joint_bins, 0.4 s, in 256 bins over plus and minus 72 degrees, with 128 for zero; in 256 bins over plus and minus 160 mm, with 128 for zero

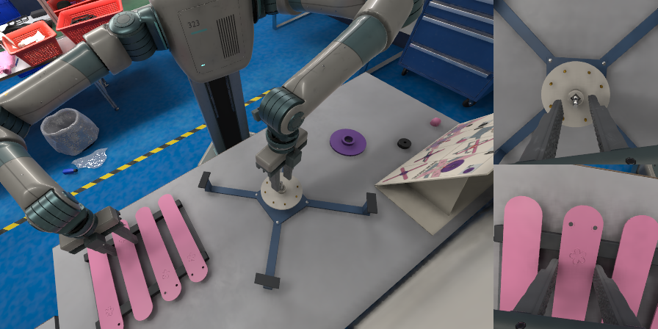R joints 75 73 -85 102 -96 82 -160, 533 -507 26, 0 0 -100, -17 99 0, 52. L joints 102 13 -107 93 -78 76 -82, 597 -10 118, 0 0 -100, -36 93 0, 39. Torso joints 658. Base. Camera 887 -167 680, -56 13 -82, 39 91 -12

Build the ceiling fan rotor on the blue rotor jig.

128 128 128 129 127 128 129 83 130 128 129 128 130 130 127 78 128 128 128 128
